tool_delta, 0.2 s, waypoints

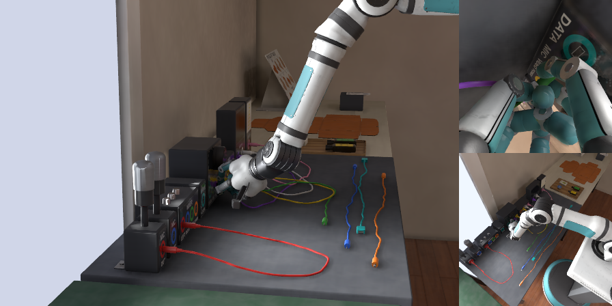R -6 482 1773, -50 51 70, -13 -84 52, 18, tips 0 14 125, 16 -6 146, 11 15 147, 15 -11 103, 22 8 80. Base. Camera 519, 0 21 98, 100 0 0

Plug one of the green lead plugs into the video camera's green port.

R502501500500500500508t500514477i495515494m504484494r497494490l498499514 B500500500
